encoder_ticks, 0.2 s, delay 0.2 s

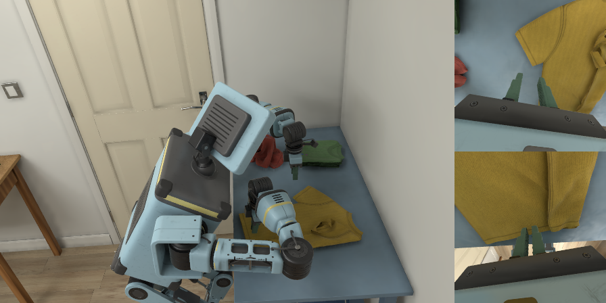R joints 117 11 -85 124 -83 93 -77, 287 5 48, -18 -1 -98, 17 -99 -2, 9. L joints 138 49 -94 113 103 -93 63, 472 222 127, -1 -1 -100, 0 -100 1, 32. Torso joints 317. Base. Camera 313 -1046 1157, -7 82 -57, 99 1 -11
3379,2177,1083,3454,1103,3108,1171,9,3623,2610,975,3333,3217,995,2768,32,317,0,0,2048

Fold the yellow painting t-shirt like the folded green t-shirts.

3389,2169,1095,3440,1118,3115,1167,10,3623,2610,975,3333,3217,995,2767,32,317,0,0,2048
